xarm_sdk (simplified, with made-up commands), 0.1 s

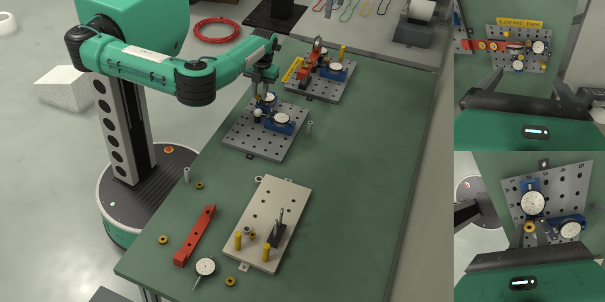R 470 106 102, 0 -1 -100, 99 11 0, 25. L 551 502 272, 0 0 -100, 0 100 0, 110. Base. Camera 1019 -975 1028, -38 60 -71, 85 53 0
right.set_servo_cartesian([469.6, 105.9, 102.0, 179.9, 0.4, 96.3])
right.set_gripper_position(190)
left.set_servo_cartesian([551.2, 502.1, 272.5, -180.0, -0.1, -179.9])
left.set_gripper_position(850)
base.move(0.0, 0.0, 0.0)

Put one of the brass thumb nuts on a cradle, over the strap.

right.set_servo_cartesian([469.7, 106.2, 98.2, 179.9, 0.3, 96.3])
right.set_gripper_position(112)
left.set_servo_cartesian([551.3, 502.1, 272.5, -180.0, -0.1, -179.9])
base.move(0.2, 0.1, 0.0)
